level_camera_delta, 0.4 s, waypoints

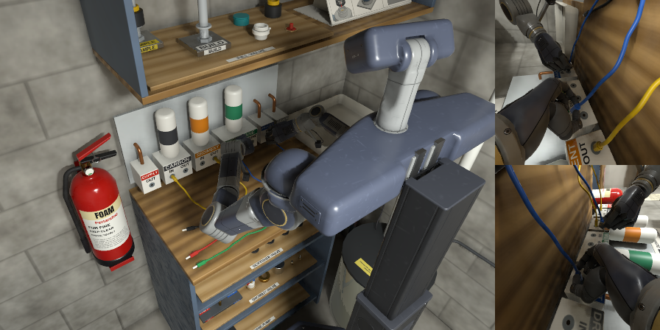R 113 972 1309, -45 68 58, -79 0 -61, 2, tips 17 34 107, 18 58 108, 6 44 74, -10 40 66, -21 39 60. L -31 943 1184, -43 68 59, -81 0 -59, 1, tips 13 -35 106, 18 -57 108, 6 -45 62, -10 -44 56, -22 -42 51. Base. Camera 1040, 1 65 76, 100 -1 0

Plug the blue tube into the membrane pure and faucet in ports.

R500500500500500500499t503518488i504483488m500500497r500500497l500500497 L500500500500500500499t502490496i503513492m500500500r500500499l500500500 B500500500
